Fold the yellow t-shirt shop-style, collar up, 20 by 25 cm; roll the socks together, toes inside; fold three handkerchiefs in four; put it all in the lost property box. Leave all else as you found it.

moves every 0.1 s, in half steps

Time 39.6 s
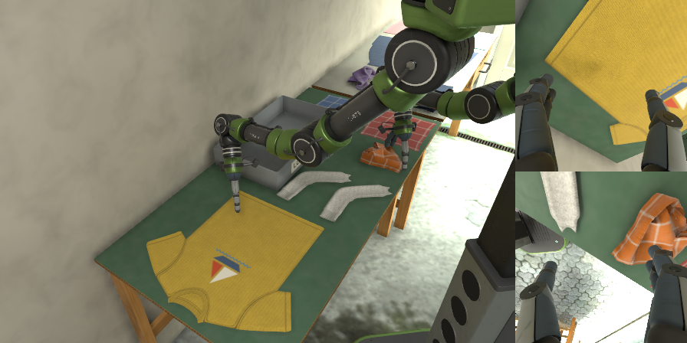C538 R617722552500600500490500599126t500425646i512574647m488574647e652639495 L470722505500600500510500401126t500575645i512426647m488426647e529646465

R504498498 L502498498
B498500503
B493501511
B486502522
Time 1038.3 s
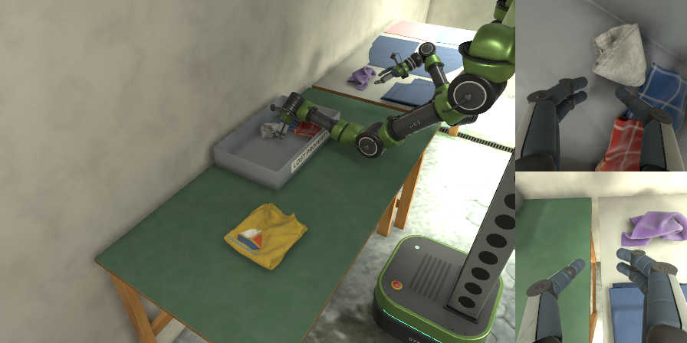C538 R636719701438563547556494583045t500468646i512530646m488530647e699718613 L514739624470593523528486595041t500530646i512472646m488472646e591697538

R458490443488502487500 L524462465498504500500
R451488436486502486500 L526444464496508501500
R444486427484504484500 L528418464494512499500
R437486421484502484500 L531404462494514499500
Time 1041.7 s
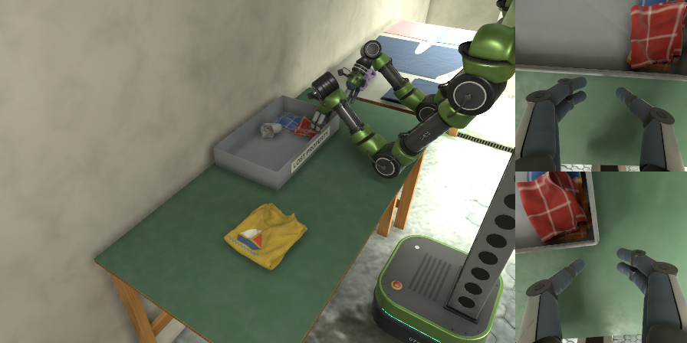C538 R586715640483598513560500580046t500468646i512531646m488530647e666710610 L551715594483598512560500580042t500530646i512471646m488471646e604709527

R502498500
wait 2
B499502500
B498510500
B495522500
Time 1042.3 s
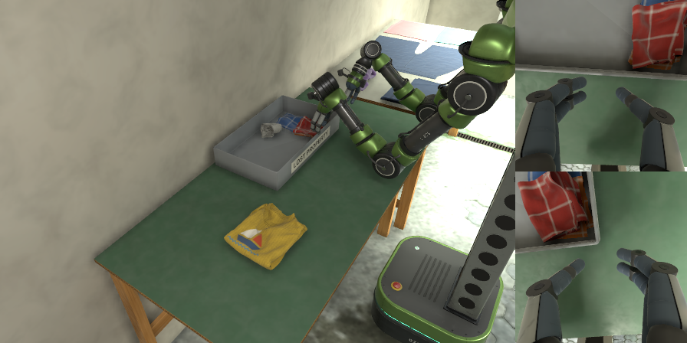C538 R586715639483598513560500580046t500468646i512531646m488530647e665710608 L551715593483598512560501580042t500530646i512471646m488471646e604709525

B492534500
B490545500
B488554500
B486561499
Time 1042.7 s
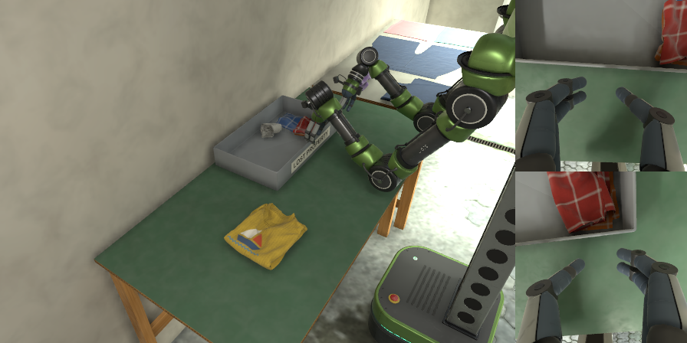C538 R577715620483598513560500580046t500468646i512531646m488530647e658710592 L543715574483598512560500580042t500530646i512471646m488471646e597709509

B485565499
B485567500
B485567500
B485566500
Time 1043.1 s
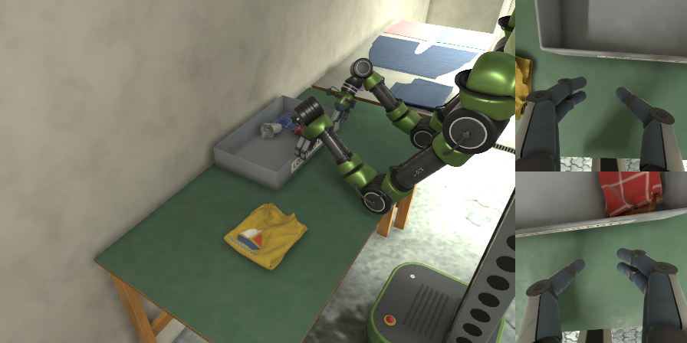C538 R566715594483598513560499580046t500468646i512531646m488530647e648710567 L532715548483598512560500580042t500530646i512471646m488471646e586709484

B486562500
B487555500
B489546500
B492536500
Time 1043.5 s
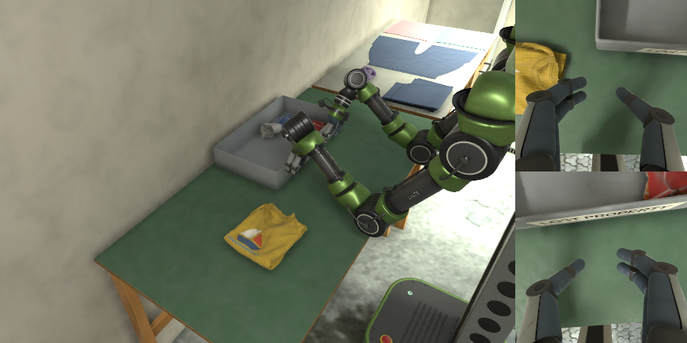C538 R557715573484598513560499580046t500468646i512531646m488530647e638710545 L522715527484598513560500580042t500530646i512471646m488471646e576709462

B494525500
B497513500
B499507500
B501512500
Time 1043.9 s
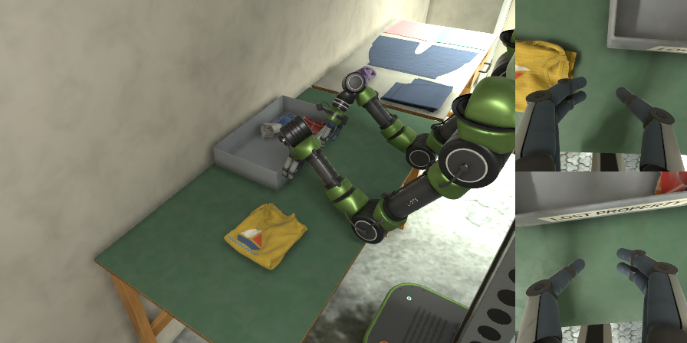C538 R555715569483598513560500580046t500468646i512531646m488530647e635710538 L520715523483598512560500580042t500530646i512471646m488471646e573709456

B500524499
B500537499
B500547499
B501556500
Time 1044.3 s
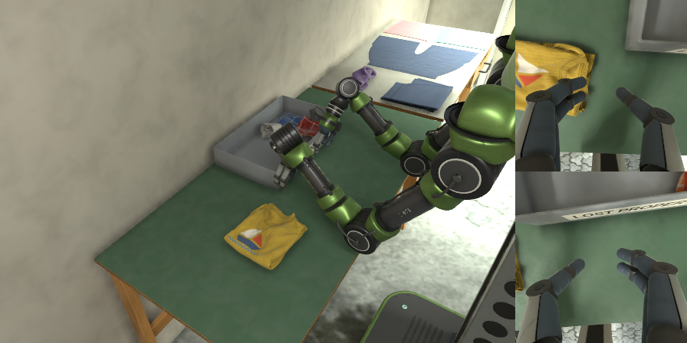C538 R546715556483598513560500580046t500468646i512531646m488530647e627710528 L511715510483598512560500580042t500530646i512471646m488471646e565709445

B500563499
B500567499
B500569498
B501568499
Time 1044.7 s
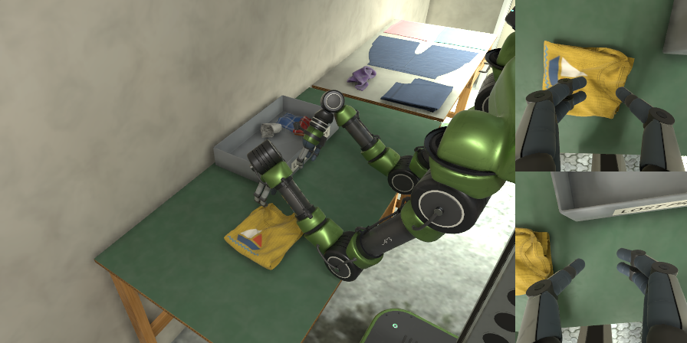C538 R530715535483598513561500580046t500468646i512531646m488530647e612710506 L495715489483598512561500580042t500530646i512471646m488471646e549709424

B501566499
B501561500
B500554499
B500545499
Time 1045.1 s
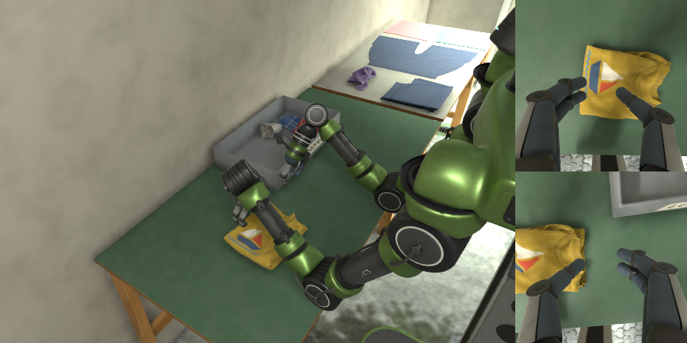C538 R515715515484598513561499579046t500468646i512531646m488530647e596710486 L480715469484598513561500579042t500530646i512471646m488471646e534709404

B500534499
B500522500
B500510500
hold
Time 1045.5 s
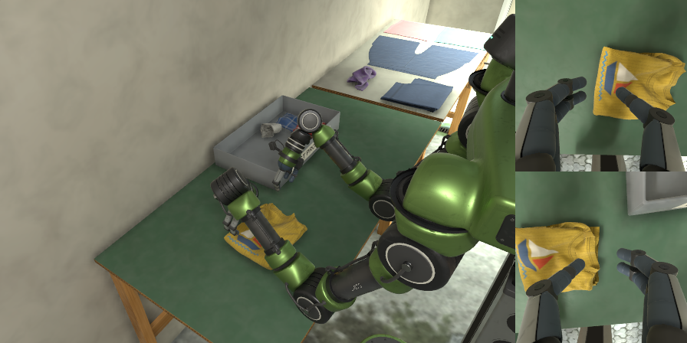C538 R510715509484598513561499579046t500468646i512531646m488530647e590710478 L475715463484598513561500579042t500530646i512471646m488471646e528709396

hold
hold
hold
hold
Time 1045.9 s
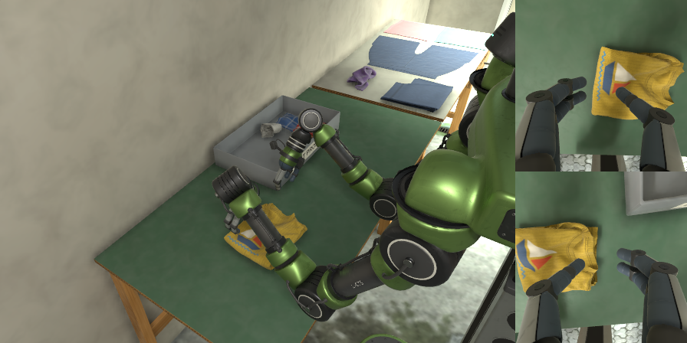C538 R511715510484598513561500579046t500468646i512531646m488530647e591710478 L476715464484598513561500579042t500530646i512471646m488471646e528709396

R503508475498512498500 L499510508498508500500
R507520459494526499500 L499520522496514499500
R509530442492536497500 L500530532494522499500
R508532440490540497500 L500532532494524497500
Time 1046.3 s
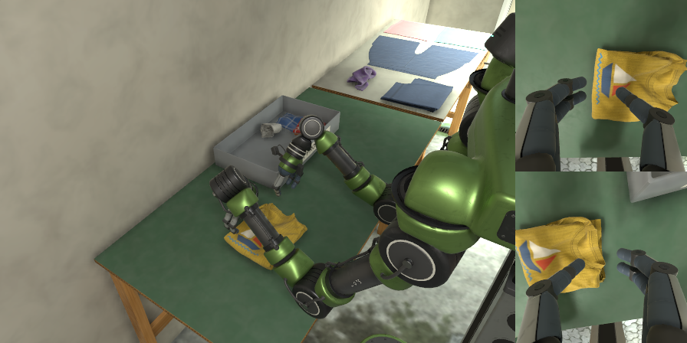C538 R511718503486598512571501570046t500468646i512531646m488530647e593712475 L475718467485598511567501574042t500530646i512471646m488471646e527708397

R508534440490542497500 L500536530494524497500
R507534445490542499500 L498536529494524497500
R507534449490542499500 L497536527494522499500
R506534453490540497500 L499534524494524499500
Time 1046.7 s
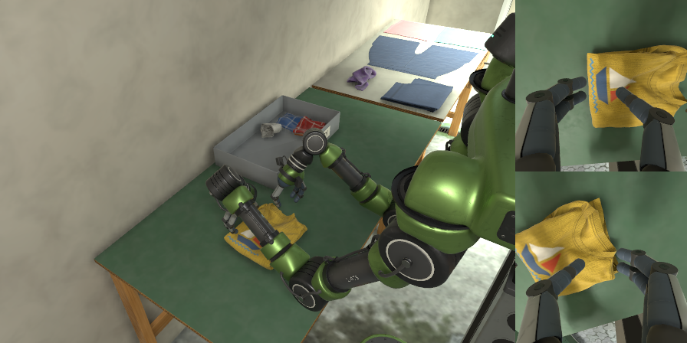C538 R512724494490599509585504552046t500468646i512531646m488530647e598715468 L475724472488599509576503565042t500530646i512471646m488471646e525706401

R506536457490540497500 L501534524494524499500
R505536463490540497500 L501534522494524497500
R506536467492534497500 L503536520494520497500
R506536469494528497500 L501536520495516495500
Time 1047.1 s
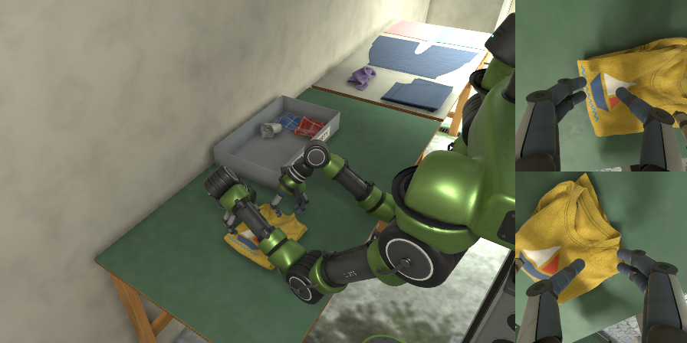C538 R513730488494600505594504532046t500468646i512531646m488530647e603718464 L475730475491599507584504554042t500530646i512471646m488471646e523704404

R504538471495524495500 L502538518495514495500
R505538473495522495500 L502538518495512495500
R503538477493520495500 L502536514495512495500
R504534483493520495500 L501534510495512495500
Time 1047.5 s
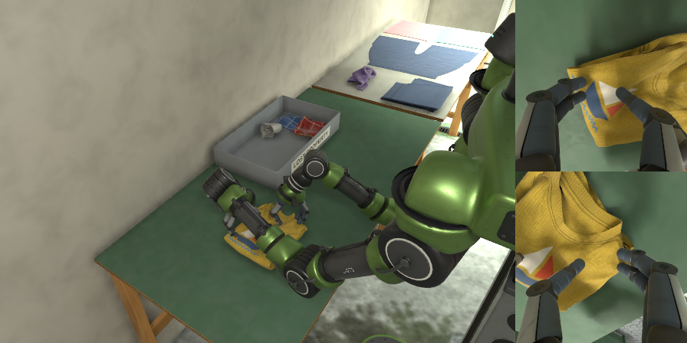C538 R514735485497600503598503522046t500468646i512531646m488530647e606719461 L475736478494600505587503549042t500530646i512471646m488471646e522701407

R503532490 L503532506495508495500
R503530496498510496500 L502528502495506495500
R502528498500506498500 L502526500
R502526500500506498500 L500524500498502496500
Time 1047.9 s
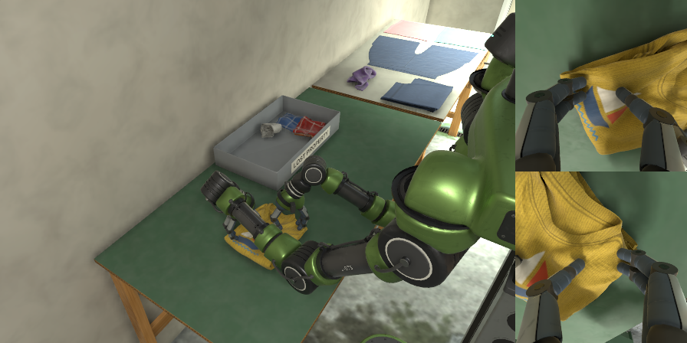C538 R514741483499600501599501514046t500468646i512531646m488530647e607719460 L475742479497600502589501545042t500530646i512471646m488471646e521700408

R502524500 L500524500498502496500
R502522500498504498500 L500522500495502495500
hold
R500508500m500501500 L502510498
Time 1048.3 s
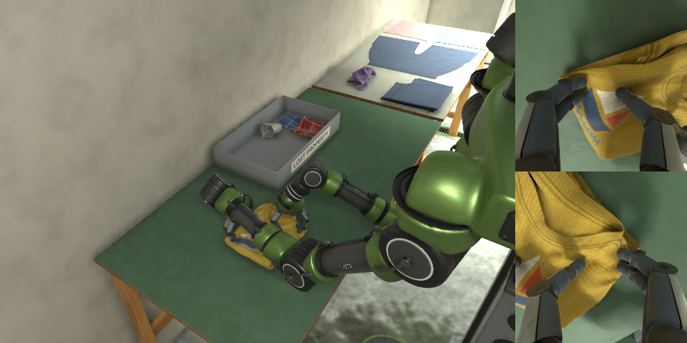C538 R514744483500600500599500512045t500468645i512531646m488530647e608719460 L475744479500600500590500544042t500530645i512471646m488471646e519698409

hold
hold
hold
Ri500501500m500501500 Li500499501m500500501
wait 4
Li500499500
Ri500500501 Lm500499500
L502508498t500501501
hold
Rt500498500
hold
hold
Rt500498501i500501500
Lt500502500
hold
hold
R502504502500496500500i500501500 L501506496500496500500
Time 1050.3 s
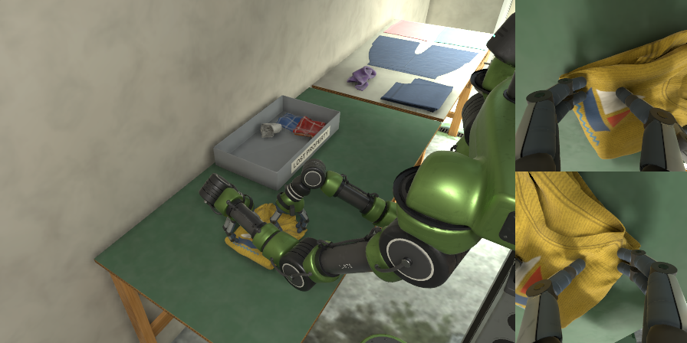C538 R514744483500600500599500512046t500468645i512531647m488531647e608719460 L475744479500600500590500544042t500530645i512471647m488471646e519698410

R501504504500494500500i500501499 L503506492500494500500
R499504510500488500500 L504506487500488500500
R498504512502484498500 L506506485500484500500
R498504516502480498500 L506506481498480500500
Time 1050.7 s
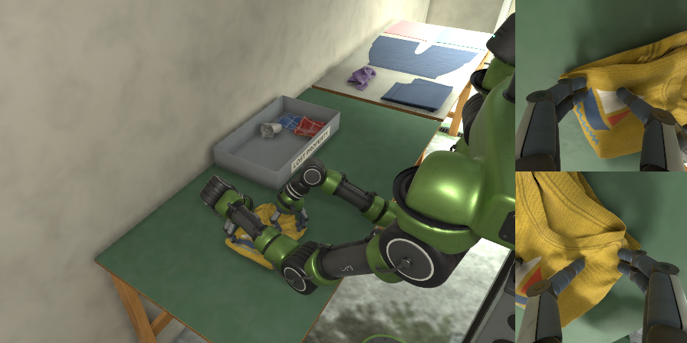C538 R513744485499600500598501519047t500467646i512531646m488531647e608719461 L475744478500600501587499550043t500531645i512471647m488471646e520700408

R496504517502478498500 L507506479498478500500t500500501
R496504519500478500500m500501500 L507506477498476500500
R497504521500478500500i500500501 L509506477500476500500
R494504519500478500500 L509506477500476500500
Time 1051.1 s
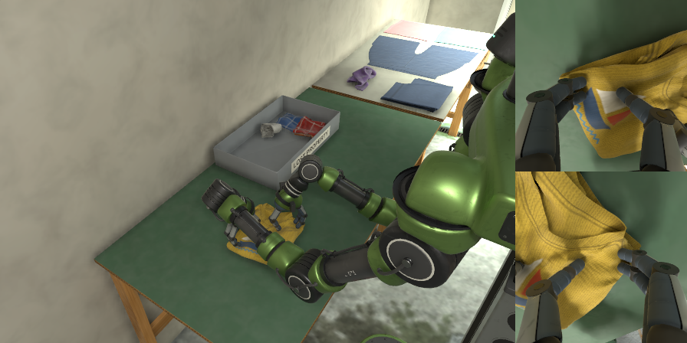C538 R513744488499600500595501530047t500467646i512532646m488531646e605718463 L476744475500600501580499560043t500531646i512471647m488471646e523703405

R494504519500476500500 L511506476498476500500
R492504519500476500500i500499500 L511506478498476500500i500498500
R492502519500476500500 L511506478498476500500
R492502517502478498500t500499500 L512506480498478500500t500499500
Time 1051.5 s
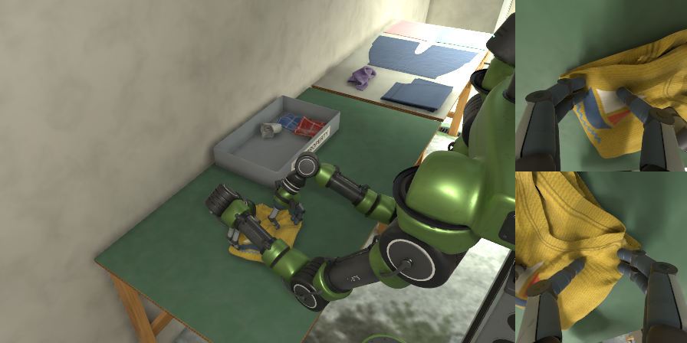C538 R511744491499600500591501542047t500467646i512531647m488531646e603717465 L477744472500600501571499570043t500531646i512470647m488471646e526706401

R492502515502480498500t500500499 L512506482498480500500i500499500
R494502513502482500500t500501500 L512506484498482500500
R493502511500484500500 L510506487500484500500
Li500500499
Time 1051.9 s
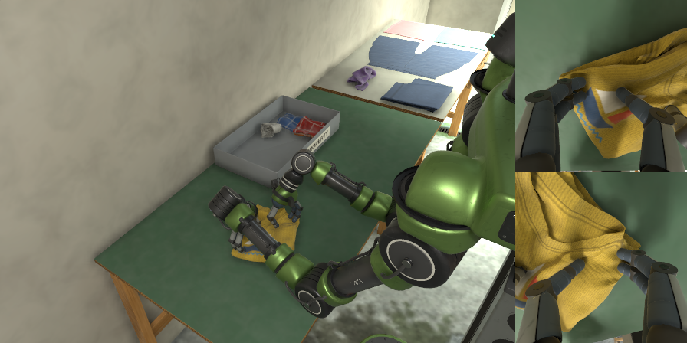C538 R510744493500600500586500551046t500468646i512531647m488531646e600716467 L479744470500600501564499577043t500530646i512470646m488471646e528709398

Li500501500
Ri500501500m500500501 L503506496m500498501
hold
hold
hold
Lt500499500
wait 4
Rt500501500 Lt500500499
hold
Li500500501
Ri500500501 Lm500498500
Rm500500499 Lt500500501
hold
hold
